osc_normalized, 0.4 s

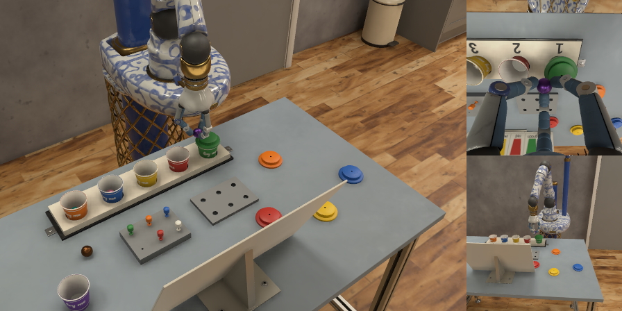R 383 -109 122, 1 1 -100, 48 88 1, 21, tips 0 -19 145, 17 9 145, -15 9 145. Base. Camera 1257 -663 949, -59 46 -66, 59 81 4

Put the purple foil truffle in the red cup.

[-0.002, -0.340, -0.103, 0.000, 0.000, 0.000, 0.91, 0.000, 0.000, 0.000, 0.000, 0.000, 0.000, 0.000, 0.000, 0.000, 0.000, 0.000, 0.000]
